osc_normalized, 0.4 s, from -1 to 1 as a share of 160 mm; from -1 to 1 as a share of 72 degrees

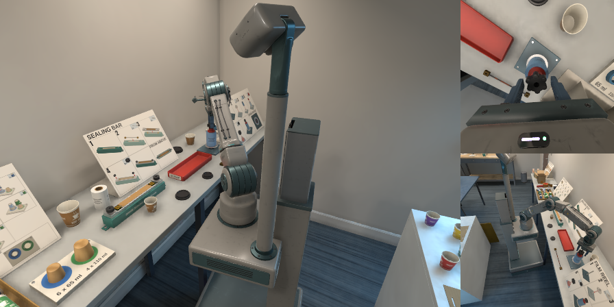R 395 -541 161, -1 0 -100, 53 -85 0, 56. Base. Camera -177 815 694, 28 -85 -44, -95 -32 1

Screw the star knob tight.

[0.000, 0.002, 0.002, 0.005, -0.001, 0.641, -0.01, 0.000, 0.000, 0.000]
